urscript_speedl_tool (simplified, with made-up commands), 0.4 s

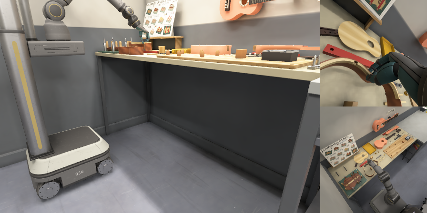R -112 -1 1425, 0 100 0, 98 0 18, 3, tips 13 30 105, 18 46 105, 4 46 105. Base. Camera 877, 0 32 95, 100 1 0

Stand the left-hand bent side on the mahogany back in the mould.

speedl(in_tool([0.077, -0.043, -0.072, 0.05, 0.04, -0.14]), a=5)
rq_move(253)
set_thumb([0.000, 0.000, 0.000])
set_index([0.000, 0.000, 0.000])
set_middle([0.000, 0.000, 0.000])
set_base([0.000, 0.000, 0.000])
